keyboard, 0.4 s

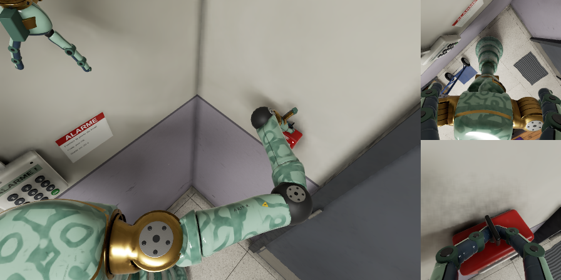R 314 627 472, 73 60 34, 42 0 -91, 0, tips 0 -3 94, 0 6 96. L -222 279 304, 0 100 0, 100 0 5, 83, tips 0 50 96, 0 -49 97. Camera 1989, 7 84 54, 100 -8 0

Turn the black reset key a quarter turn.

R> a1 r3 s1 e2 z2 thumb 0 -28 22 index 0 38 41 L> a1 s1
